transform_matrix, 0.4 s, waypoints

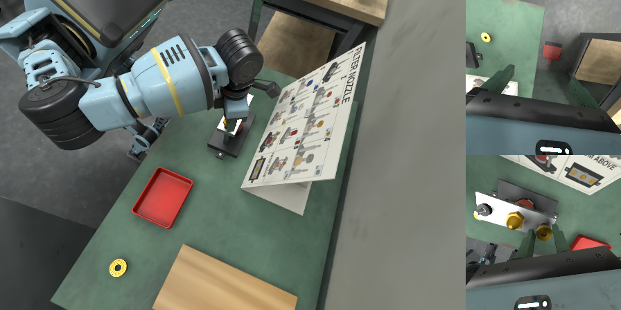R 565 -182 140, 0 1 -100, 58 -82 0, 35. L 487 221 197, 0 0 -100, 0 100 0, 110. Base. Camera 674 -513 650, -10 43 -90, 90 43 10
right matrix: 0.816 0.578 -0.001 0.565 0.578 -0.816 0.005 -0.182 0.002 -0.005 -1.000 0.140; gripper: 0.035
left matrix: -1.000 -0.001 0.000 0.487 -0.001 1.000 0.000 0.221 0.000 0.000 -1.000 0.197; gripper: 0.110
base: 0.000 0.000 0.000

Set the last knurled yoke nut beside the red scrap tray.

right matrix: 0.960 -0.281 -0.003 0.565 -0.281 -0.960 0.010 -0.182 -0.006 -0.009 -1.000 0.140
